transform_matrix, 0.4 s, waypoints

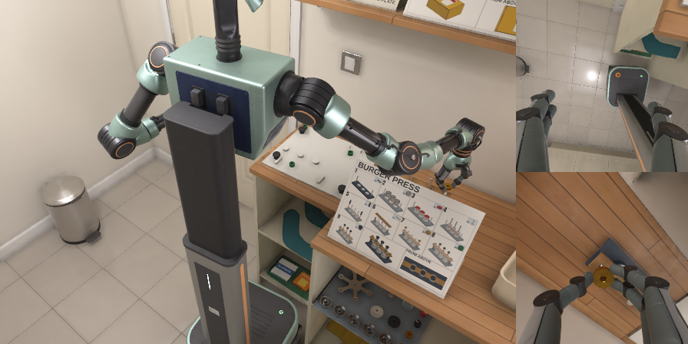R 478 -606 139, 0 1 -100, -63 78 1, 21, tips 0 -20 146, 12 19 146, -12 19 147. L 215 282 127, 0 0 -100, 0 -100 0, 126, tips 0 75 145, 12 -74 147, -12 -74 147. Base. Camera -807 -619 1203, 63 40 -66, 51 -86 -3
right matrix: -0.778 -0.629 -0.003 0.478 -0.629 0.778 0.007 -0.606 -0.002 0.007 -1.000 0.139; gripper: 0.021; thumb: 0.000 -0.020 0.146; index: 0.012 0.019 0.146; middle: -0.012 0.019 0.147
left matrix: 1.000 -0.001 0.002 0.215 -0.001 -1.000 0.000 0.282 0.002 0.000 -1.000 0.127; gripper: 0.126; thumb: 0.000 0.075 0.145; index: 0.012 -0.074 0.147; middle: -0.012 -0.074 0.147
base: 0.000 0.000 0.000

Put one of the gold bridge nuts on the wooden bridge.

right matrix: -0.778 -0.629 -0.003 0.478 -0.629 0.778 0.004 -0.605 -0.001 0.005 -1.000 0.117; gripper: 0.006; thumb: 0.000 -0.009 0.142; index: 0.012 0.012 0.144; middle: -0.012 0.009 0.144
left matrix: 1.000 -0.001 0.002 0.215 -0.001 -1.000 -0.001 0.282 0.002 0.001 -1.000 0.127
